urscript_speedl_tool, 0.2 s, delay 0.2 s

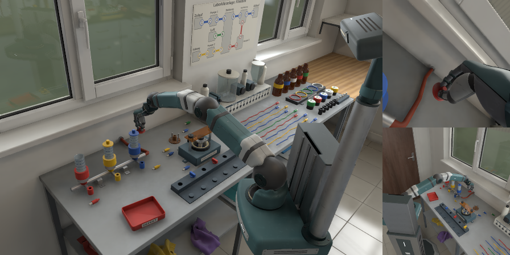R -222 890 1409, 0 100 0, -66 0 75, 9, tips 15 33 124, 21 57 125, 4 57 124. Base. Camera 1025, 3 53 85, 100 -5 0

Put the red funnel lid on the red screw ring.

speedl(in_tool([0.218, 0.006, -0.095, 0.00, -0.01, -0.25]), a=5)
rq_move(255)
set_thumb([0.000, 0.000, 0.000])
set_index([0.000, 0.000, 0.000])
set_middle([0.000, 0.000, 0.000])
set_base([0.000, 0.000, 0.00])
